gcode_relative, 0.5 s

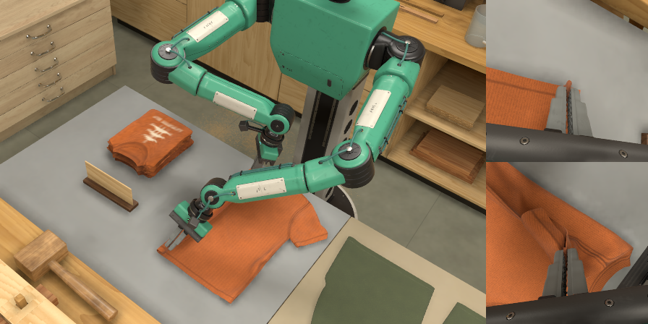R 428 10 105, 19 -19 -96, -77 -64 -3, 3. L 779 -32 51, 56 -29 -78, 0 -94 35, 4. Base. Camera 1434 567 1304, -60 -36 -72, -58 81 8

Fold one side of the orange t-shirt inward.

T1 G91 G1 X-2.5 Y34.3 Z-36.4 A-4.9 B-2.7 C0.4 S0.0
T2 G91 G1 X0.7 Y11.7 Z-11.2 A-5.3 B1.0 C-0.3 S5.6
